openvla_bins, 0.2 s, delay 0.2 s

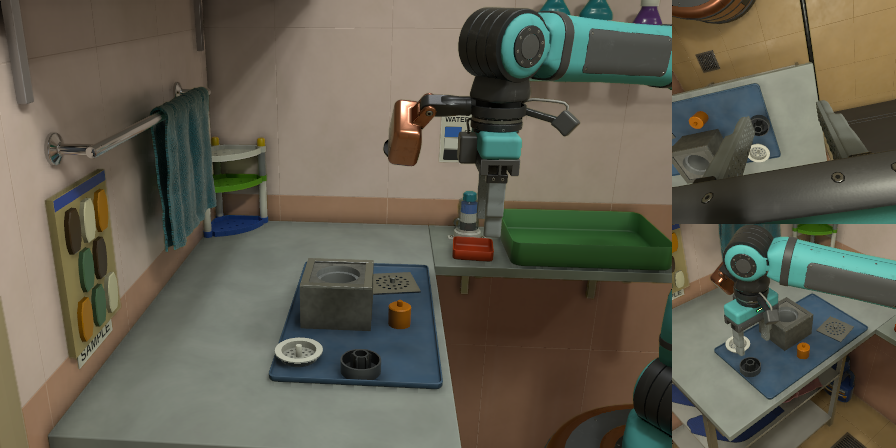R 202 -8 867, 0 94 33, -8 33 -94, 64. Camera 607, 0 -94 -33

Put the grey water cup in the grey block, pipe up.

102 126 151 128 131 129 105
